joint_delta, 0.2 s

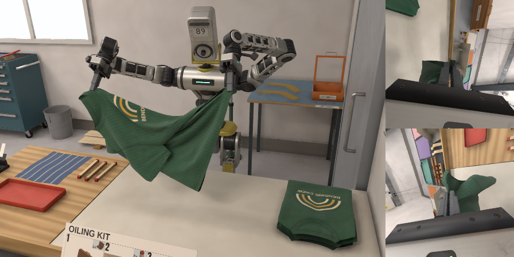R joints 122 57 -89 88 -99 87 -64, 551 -349 1320, 64 -10 -76, -76 -9 -64, 3. L joints 143 40 -114 89 -84 79 126, 541 239 1349, 64 11 -76, 76 -18 62, 6. Torso joints 488. Base. Camera 1729 499 1729, -86 -30 -40, -31 95 -4

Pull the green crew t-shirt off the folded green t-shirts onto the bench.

R500501499503499502503497 L501501500502500500501502
